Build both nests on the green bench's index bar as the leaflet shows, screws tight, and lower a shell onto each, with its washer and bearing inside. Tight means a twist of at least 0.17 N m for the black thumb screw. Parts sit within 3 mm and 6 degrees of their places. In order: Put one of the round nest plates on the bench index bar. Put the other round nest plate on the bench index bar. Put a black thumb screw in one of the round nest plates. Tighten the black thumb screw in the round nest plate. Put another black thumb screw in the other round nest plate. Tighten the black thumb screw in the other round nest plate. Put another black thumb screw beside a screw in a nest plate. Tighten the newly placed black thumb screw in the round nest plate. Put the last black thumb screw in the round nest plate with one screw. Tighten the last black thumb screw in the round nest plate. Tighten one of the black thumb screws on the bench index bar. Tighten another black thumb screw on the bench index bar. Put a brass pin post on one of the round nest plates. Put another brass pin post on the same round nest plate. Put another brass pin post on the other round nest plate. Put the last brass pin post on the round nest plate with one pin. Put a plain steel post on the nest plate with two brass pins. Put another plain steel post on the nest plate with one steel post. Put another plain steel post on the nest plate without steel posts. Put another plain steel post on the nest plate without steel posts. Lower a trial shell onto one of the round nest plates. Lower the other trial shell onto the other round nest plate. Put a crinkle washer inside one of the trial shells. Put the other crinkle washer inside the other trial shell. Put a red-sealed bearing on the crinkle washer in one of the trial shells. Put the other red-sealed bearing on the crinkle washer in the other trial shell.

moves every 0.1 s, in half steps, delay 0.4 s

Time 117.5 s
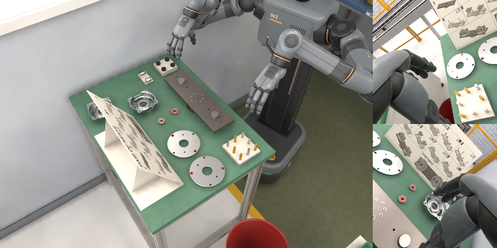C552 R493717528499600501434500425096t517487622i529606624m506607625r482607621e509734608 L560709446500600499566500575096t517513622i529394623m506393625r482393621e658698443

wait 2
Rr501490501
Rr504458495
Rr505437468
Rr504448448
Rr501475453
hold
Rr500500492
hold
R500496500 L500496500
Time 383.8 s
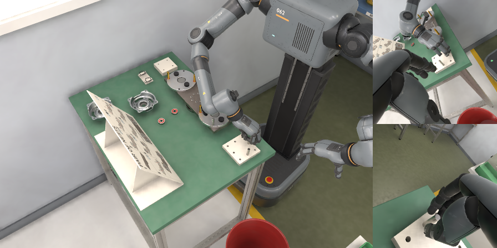C552 R557767442505600495586493449014t517532623i525563624m506562624r487540566e511712537 L600718381500600499566499425096t517513622i529394623m506393625r482393621e683684413

R500494500t500499500i500499500m500495500
R500466502t500503499i500499499m500499499
R497434504t501508497i500497499m500499498r500500498
R483416518t501509497r500500497e477474519
R465420538m500498499e472472539
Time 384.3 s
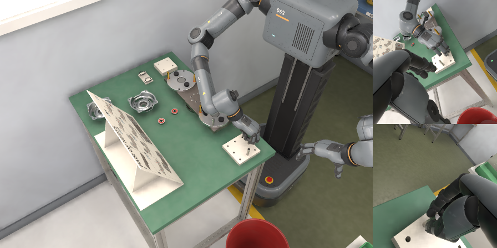C552 R557767442505600495586493449003t517536624i524557625m506555625r487540566e511712537 L600718381500600499566499425096t517513622i529394623m506393625r482393621e683684413

R444444557i500496498m500497499r500500497
R430468569t501507498i500495498m500496499r500500497
R423484576t501508498i500494498m500496498
R421490578r500500497
R423492578t501509497
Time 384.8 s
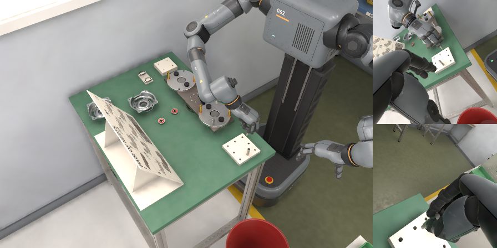C552 R553751446504600495586494449002t517538623i524557625m506555624r487540564e506706541 L600718381500600500566500425096t517513622i529394623m506393625r482393621e683684413

R423494578m500497499r500501497
R423494578
R423494578
R423494576r500501499
R423494576
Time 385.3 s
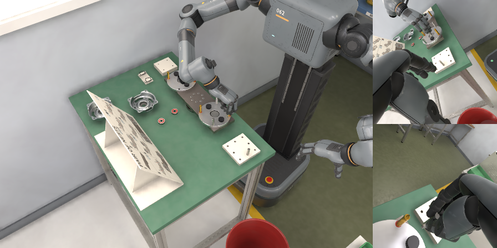C552 R533746466504600495586493449000t517538623i524557624m506554624r487540560e502699564 L600718381500600499566499425096t517513622i529394623m506393625r482393621e683684413

R423492576
R423492576
R423494576
R423498576
R425508575
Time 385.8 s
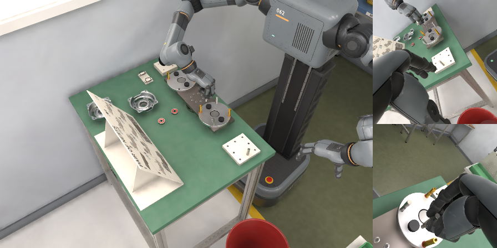C552 R512744487505600495586493449000t517539623i524557625m506554624r487542557e504691582 L600718381500600499566499425096t517513622i529394623m506393625r482393621e683684413

R430522569
R451538548
R476544525
R493530507
hold
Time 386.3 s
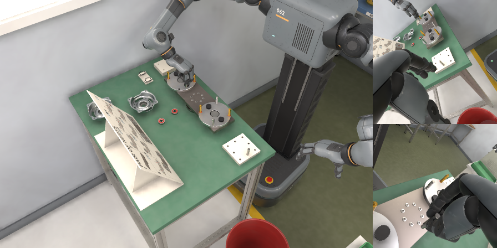C552 R491743508505600495586494449000t517539623i524557625m506554624r487542557e508683593 L600718381500600499566500425096t517513622i529394623m506393625r482393621e683684413

hold
hold
R500508500
R500516500
R500518500
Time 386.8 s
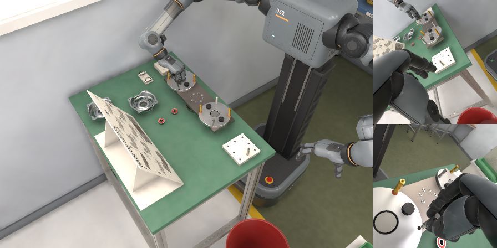C552 R484751515505600496586494449000t517539623i524557625m506554624r487542557e508685593 L600718381500600499566499425096t517513622i529394623m506393625r482393621e683684413

R500518500
R502518500
R502514500
R500508500
hold
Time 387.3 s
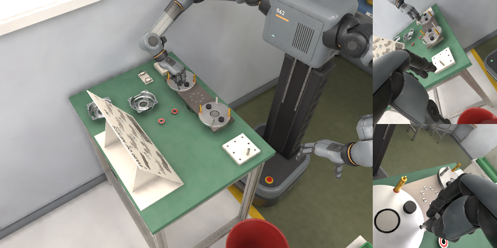C552 R484753515504600496586494449000t517539623i524557625m506554624r487542557e508686592 L600718381500600499566499425096t517513622i529394623m506393625r482393621e683684413

hold
hold
Rt500504499i500497499m500498499
Rt500501500i500499500m500499500
Rt500499500i500501500m500501500
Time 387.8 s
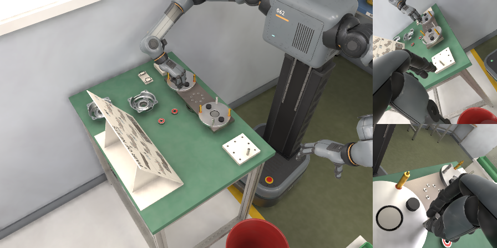C552 R484756515505600496586494449000t517539623i524557625m506554624r487542557e508688592 L600718381500600499566499425096t517513622i529394623m506393625r482393621e683684413

Rt500499500i500502500m500502500
Rt500498500i500503500m500503500
Rt500497500i500503500m500504500
Rt500491500i501509500m500512500r500499503
Ri501507500m500510500r500499505
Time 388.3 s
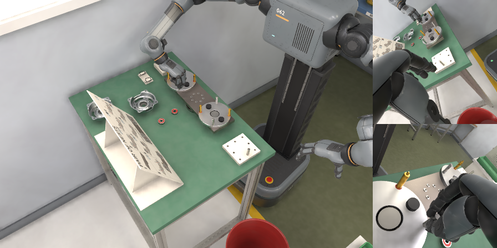C552 R484756515504600496586494449003t517537623i524558625m506555624r487542557e508688592 L600718381500600499566499425096t517513622i529394623m506393625r482393621e683684413

Rm500507500r500499505
Rt500497500i500501500r500499506
hold
Rr500500503
Rr500500502
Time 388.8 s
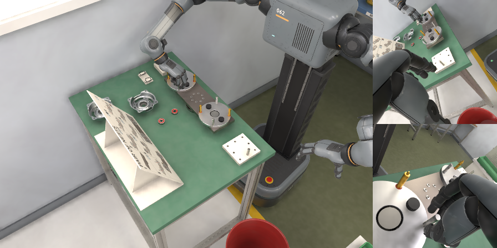C552 R484756515504600496586494449021t517529623i525566625m506566624r487541561e508688592 L600718381500600499566499425096t517513622i529394623m506393625r482393621e683684413

hold
R500486500
R500462500
R510442487
R529432466
R548444444
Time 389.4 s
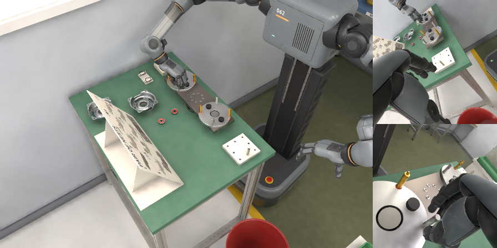C552 R484756515504600496586494449023t517527623i525567625m506567624r487540567e508688592 L600718381500600499566499425096t517513622i529394623m506393625r482393621e683684413

R561474426
R568500416
R569510412
R571512413
R570512415e490542442
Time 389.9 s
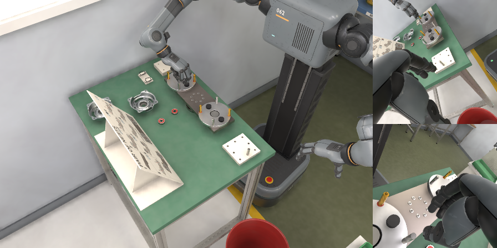C552 R490743508504600496586494449023t517527623i525567625m506567624r487540567e507683592 L600718382500600499566499425096t517513622i529394623m506393625r482393621e683684413

R572512415
R570512415
R568512414
R568512414
R570512417
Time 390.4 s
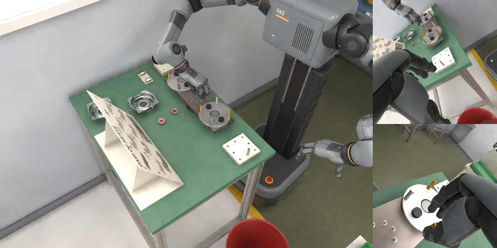C552 R509745485504600496586494449023t517527623i525567625m506567624r487540567e503692579 L600718381500600499566499425096t517513622i529394623m506393625r482393621e683684413

R570512415
R570512415
R570512415
R568516414
R566520416
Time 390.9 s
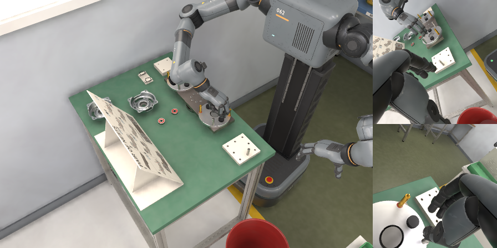C552 R528748461505600496586494449023t517527623i525567625m506567624r487540567e502700558 L600718381500600499566499425096t517513622i529394623m506393625r482393621e683684413

R561534426
R551558438
R534568460498500500500
R512562484
R498544498
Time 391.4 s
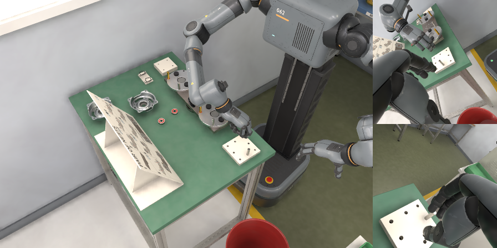C552 R547752438505600496586494449023t517527623i525567625m506567624r487540567e507704534 L600718381500600499566499425096t517513622i529394623m506393625r482393621e683684413

R498520502
hold
hold
hold
Rt500504500i500495500m500496500
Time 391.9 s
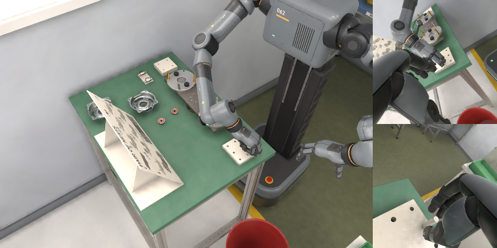C552 R554767428505600496586493449023t517527623i525567625m506567624r487540567e515710524 L600718381500600499566499425096t517513622i529394623m506393625r482393621e683684413

R498498502
Rt500504500i499495500m500496500
Rt500504500i499494500m500496500
Rt500504500i499495500m500496500
Rt500504500i499494499m500496500
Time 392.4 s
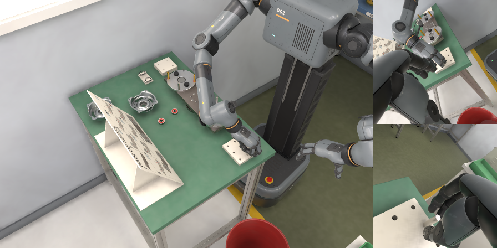C552 R554768428505600495586493449022t517528623i525566625m506566624r487540567e515710524 L600718381500600499566499425096t517513622i529394623m506393625r482393621e683684413

Rt500504500i499494499m500496500
Rt500504500i500495500m500496500
Rt500504500i500496500m500496500
R500498500t500501500i500501500m500500501
R500488500t501504499i500499499m500499499r500500499
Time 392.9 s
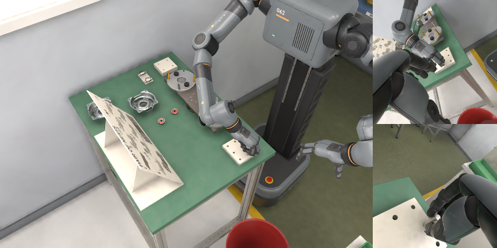C552 R554767428505600495586493449008t517534623i524557625m506560624r487540567e515710524 L600718381500600499566499425096t517513622i529394623m506393625r482393621e683684413

R500474500t501508497i500497498m500497498r500500497
R500456500t501509497i500496498m500496497
R499442504t500506498i500497499m500497498r500500497
R489430521500504498500m500496498r500500497
R476424543500510498500r500500497e463478547
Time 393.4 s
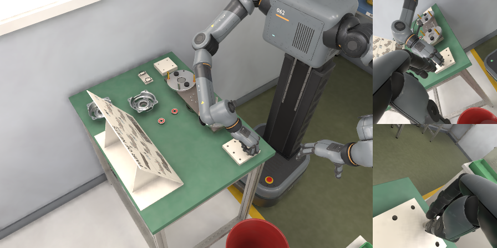C552 R554766428505600495586493449003t517536624i524554625m506557625r487540567e515710524 L600718381500600499566499425096t517513622i529394623m506393625r482393621e683684413

R462440568502514500500t500506498i500497499r500500497e462484573
R456462583502514500500t501507498m500495498r500500497
R451476590500516498500t501508497i500496499m500494498
R451482594500516498500r500501498
R451486594502518500500r500501498
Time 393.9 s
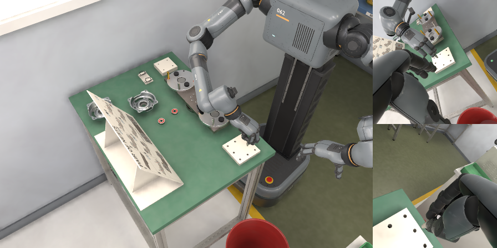C552 R552750433505600495584493446000t517538623i524553624m506557624r487540562e508704530 L600718381500600500566500425096t517513622i529394623m506393625r482393621e683684413

R449488594502520500500
R449488594502522498500r500501499
R451486594502520498500
R451486592500522500500
R449486592500522500500
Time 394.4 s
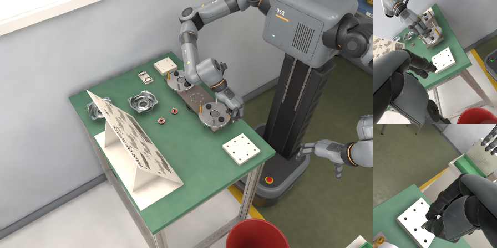C552 R539743457504600494575493434000t517538623i524552624m506557624r487541558e502699558 L600718381500600499566500425096t517513622i529394623m506393625r482393621e683684413

R449486594502522500500
R449486592502522500500
R452488588500522498500
R456488583500520498500
R464490568500516500500e543350514
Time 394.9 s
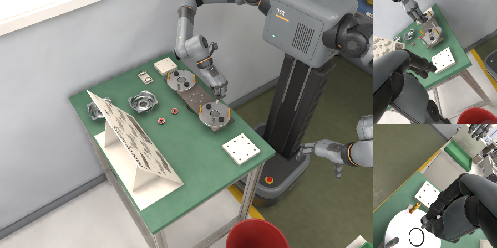C552 R525739482503600493560493420000t517538623i524552624m506557624r487542557e506686589 L600718381500600500566500425096t517513622i529394623m506393625r482393621e683684413

R475492549500510500500e532340474
R474496541502510500500e530368460
R470496542502512502500e532412474
R467494552500514502500t500507498i500498499m500495498r500501499
R460490573500516500500t500506498m500496498
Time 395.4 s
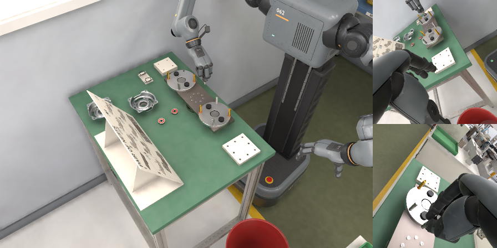C552 R513735505502600493544493410000t517538623i524552624m506557624r487542557e519655605 L600718382500600499566499425096t517513622i529394623m506393625r482393621e683684413

R454488589500518500500
R451486594500518500500i500499500
R453494590502516500500t500507498i500498500m500495498
R451508590502514500500t500508497i500497499
R457534577500512500500t500509497m500494497
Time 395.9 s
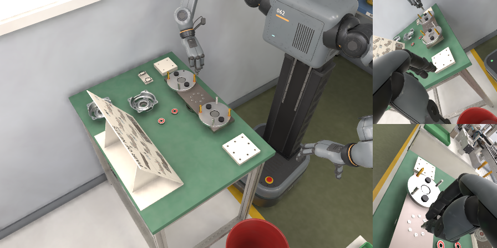C552 R505733519501600494533493406000t517538623i524552624m506557624r486543556e528631600 L600718381500600499566499425096t517513622i529394623m506393625r482393621e683684413

R473568549500508500500t500507498i500498499m500495498
R487586522502504500500t500508498m500494497
R497576508i500498499
R500550500
R502524498t500509497i500497499
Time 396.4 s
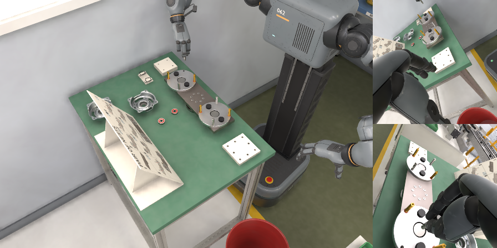C552 R492734543500600493519493402000t517538623i524552624m506557624r486543556e536626602 L600718381500600500566500425096t517513622i529394623m506393625r482393621e683684413

Rt500507498i500498500m500495498
R502498500500502500500t500505499i500499500
R500498500
Rt500506498
R500502500r500500501
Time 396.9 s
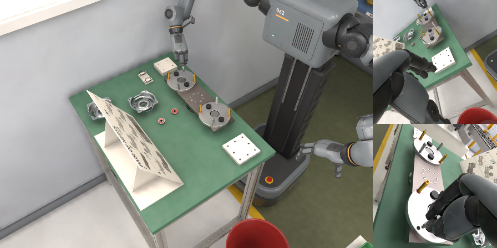C552 R491751546500600494518494402000t517538623i524552624m506557624r486543556e528637605 L600718381500600499566499425096t517513622i529394623m506393625r482393621e683684413

R502510498
R504516499
R502518500
R500516502
R500516500
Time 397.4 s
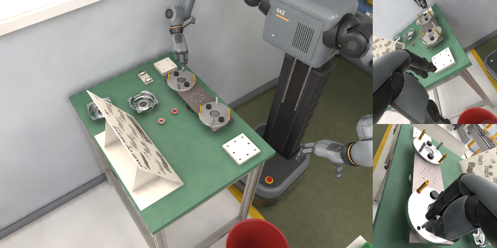C552 R491751546500600494517494402000t516538623i524552624m506557624r486543556e528637605 L600718381500600499566499425096t517513622i529394623m506393625r482393621e683684413

R500514500
hold
hold
Rt500505498m500496498
Rt500502499m500498499
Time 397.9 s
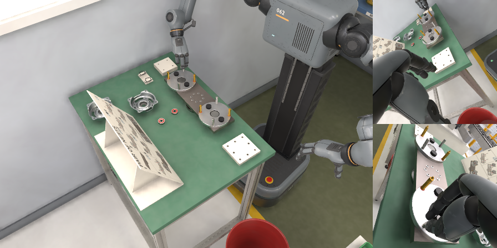C552 R491755546500600494517494402000t516538623i524552624m506557624r486543557e526640606 L600718381500600499566499425096t517513622i529394623m506393625r482393621e683684413

Rt500499500i500501500m500501500
Rt500499500
Rt500498500i500503500m500502500
Rt500498500i500503500m500502500
Rt500496500i501506500m500505500
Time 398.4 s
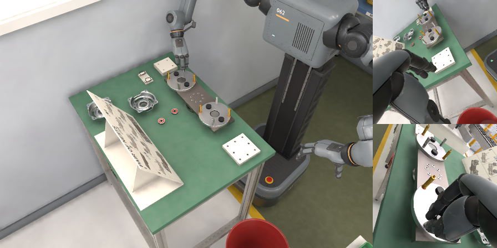C552 R491756546500600494517494402001t516537623i524552624m506557624r486543557e526641606 L600718381500600499566499425096t517513622i529394623m506393625r482393621e683684413

Rt500490500i501514500m500510500r500498504
Rt500485500i501513500m500514500r500499505
Rt500482501i501516501m500517500r500499505
Rt500481500i502519501m500517500r500499505
Rt500485500i502518500m500514500r500499504
